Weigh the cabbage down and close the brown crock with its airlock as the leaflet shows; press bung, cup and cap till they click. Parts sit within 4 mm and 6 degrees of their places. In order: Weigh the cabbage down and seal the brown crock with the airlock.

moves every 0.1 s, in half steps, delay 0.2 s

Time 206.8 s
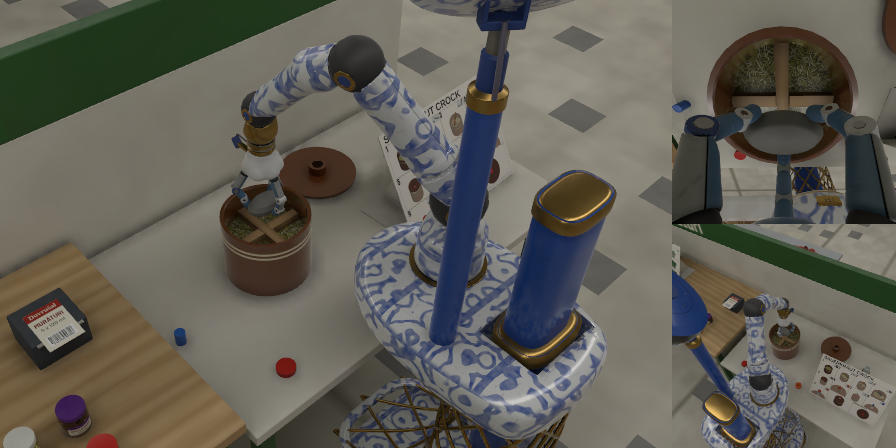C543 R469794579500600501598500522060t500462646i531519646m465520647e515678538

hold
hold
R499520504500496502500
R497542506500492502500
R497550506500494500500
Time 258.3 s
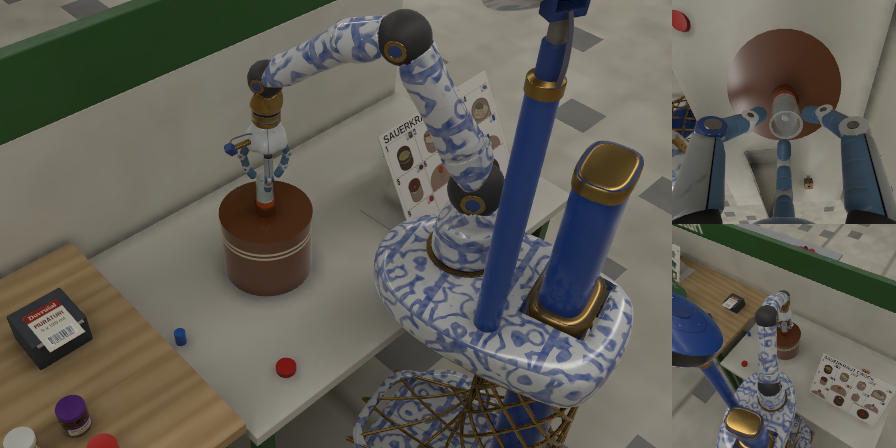C543 R471772579495600500483500599044t500470647i526515647m475515647e539669548

R475464461503498519500m496502501
R468480452503500523500t500499500
R462494445504498528500
R459504437502498531500
R453512431501498535500
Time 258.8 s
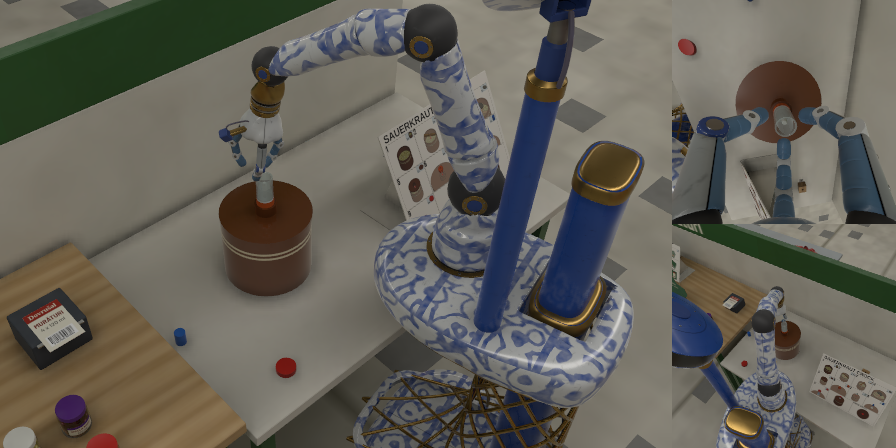C543 R463762569478597503483493598041t500471647i525514647m475514646e548665543

R449522425496496535500
R445530423493496532500
R446536426494496524500
R449542429493496517500
R452548432491496507500
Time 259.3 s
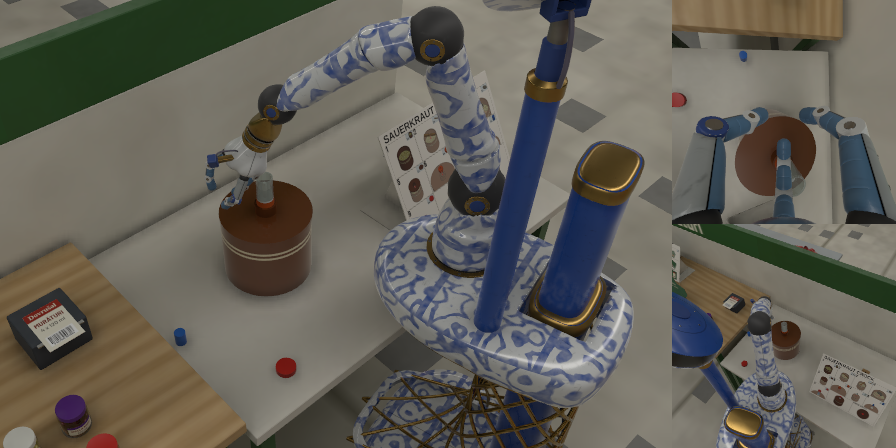C543 R449767550450587500483490598042t500471647i525514647m475514646e545666539

R456554440492496499500
R460562446493496491500
R462570450494496482500
R465578455496496474500
R469584461497498471500
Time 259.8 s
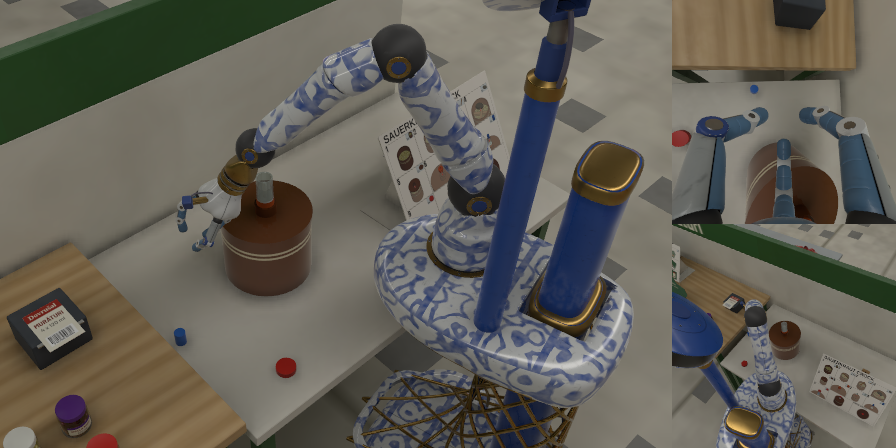C543 R436782533451587493479496598042t500471647i525514647m475514646e527676536

R473588465498498469500
R479592472500498468500
R483592478502498470500
R486584486501498477500
R491566490499498487500
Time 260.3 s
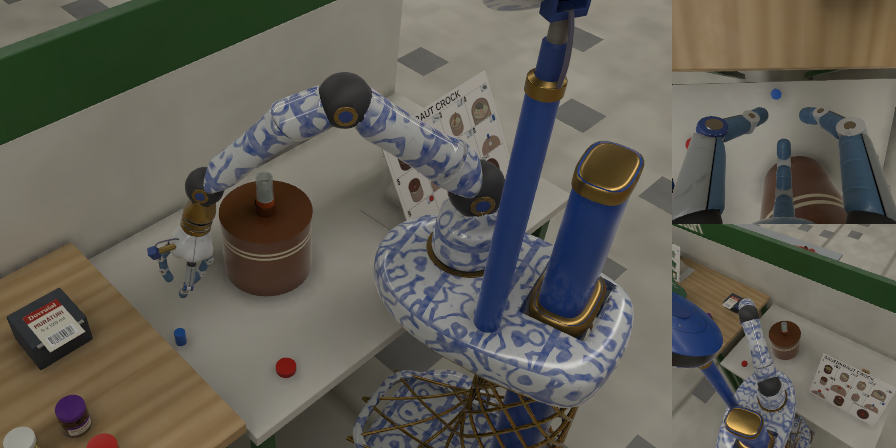C543 R429807523480598491477504597042t500471647i525514647m475514646e506699529

R496546494499500493500
R499522497
hold
hold
hold
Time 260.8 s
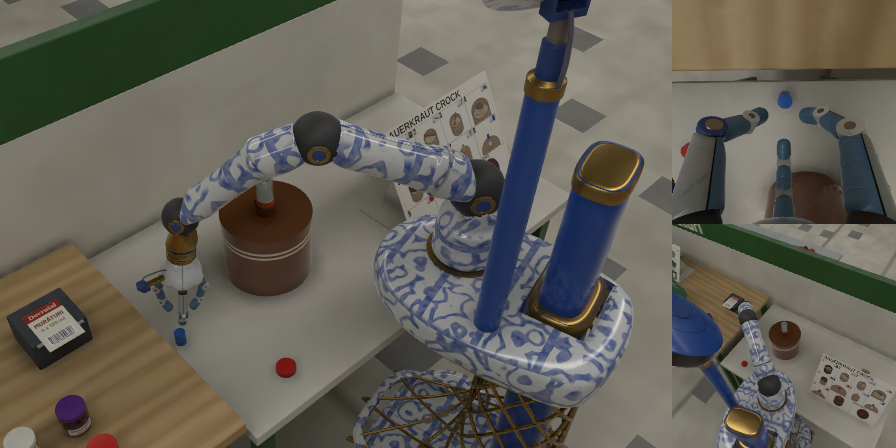C543 R428820521490599491477507597042t500471647i525514647m475514646e500710528

R500500500
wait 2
R495522496
R492544494
R490554494502498501500
R492552494
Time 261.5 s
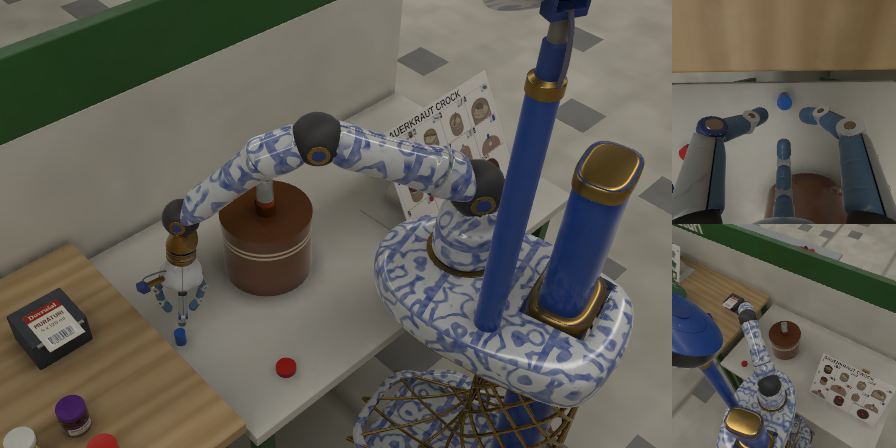C543 R427824520490599491477507597042t500471647i525514647m475514646e498714527

R495546496
R497536497
R498518499
hold
hold
